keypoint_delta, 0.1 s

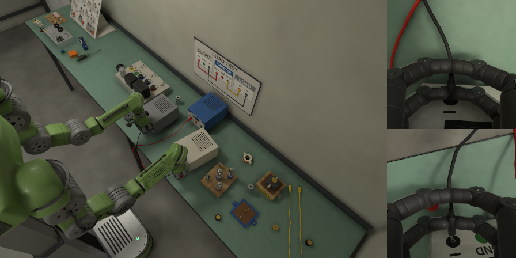R -85 1212 541, -7 99 11, -53 -13 84, 0, tips 19 -5 129, 18 4 129, -18 10 129, -18 -10 129. L -282 1211 800, 3 100 -4, -68 4 74, 0, tips 18 5 130, 18 -5 131, -18 -11 130, -18 10 130. Base. Camera 1245, 0 83 56, 100 0 0

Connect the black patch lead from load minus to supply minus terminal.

R504503503502500496497499503t500522481i500468469m500468471r500532472 L499500500497500503503500496t500478479i500534466m500534468r500466469
